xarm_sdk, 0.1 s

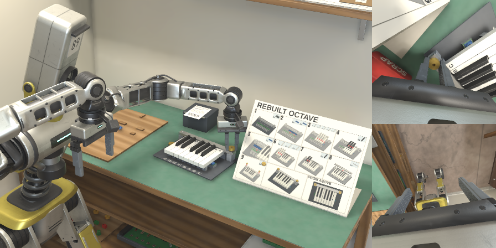R 322 -113 341, 0 0 -100, 0 -100 0, 110. L 387 590 65, 5 -1 -100, -85 -52 -4, 23. Base. Camera 1093 -970 1033, -45 77 -46, 86 51 2
right.set_servo_cartesian([322.3, -112.5, 341.3, -179.9, 0.0, 0.0])
right.set_gripper_position(850)
left.set_servo_cartesian([386.6, 590.1, 65.2, -177.9, -1.6, -58.8])
left.set_gripper_position(179)
base.move(0.0, 0.0, 0.0)

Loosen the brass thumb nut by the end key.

right.set_servo_cartesian([322.3, -112.5, 341.1, -179.9, 0.0, 0.0])
left.set_servo_cartesian([386.7, 590.3, 65.1, -179.2, -2.8, -29.7])
left.set_gripper_position(0)
base.move(0.1, 0.0, 0.0)
